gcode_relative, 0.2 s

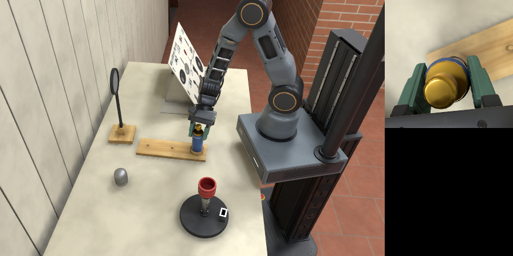R 356 -48 921, 30 49 -82, 85 -53 0, 44. Base. Camera 596 815 1753, -18 -73 -66, -98 21 4

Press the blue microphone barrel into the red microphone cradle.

G91 G1 X0.4 Y0.6 Z18.5 A0.0 B0.1 C0.2 S33.6
